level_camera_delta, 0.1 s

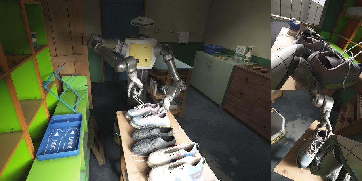R -1 491 952, -35 93 -12, 93 36 11, 10, tips 15 29 134, 17 64 136, 7 47 80, -11 43 71. L 164 632 971, -77 63 -10, -11 3 99, 66, tips 11 -6 134, 27 -87 136, 8 -88 135, -11 -91 131. Base. Camera 869, 2 43 90, 100 -5 0

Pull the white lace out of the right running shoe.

R501499499501500495493t501504500i500495500m500500500r500500500 L500509501501500500485t505448488i496530493m498519496r500507500 B500500500
